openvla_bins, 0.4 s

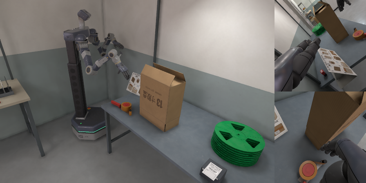R -133 -156 1642, -10 70 70, 87 40 -28, 96, tips 15 -12 123, 21 106 124, 4 106 125, -13 107 122, -28 104 102. L -253 -511 2154, 16 96 23, -59 -9 80, 30, tips 55 -104 74, 26 -143 96, 4 -154 102, -18 -145 97, -40 -122 85. Base. Camera 996, 2 -89 -46

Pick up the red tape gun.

115 208 160 136 214 224 255 128 128 128 128 128 128 128 128 128 128 128 128 128 128 128 128 128 128 128 128 128 78 128 128 128 128 128 128 128 128 128 128 128 128 128 128 128 128 128 128
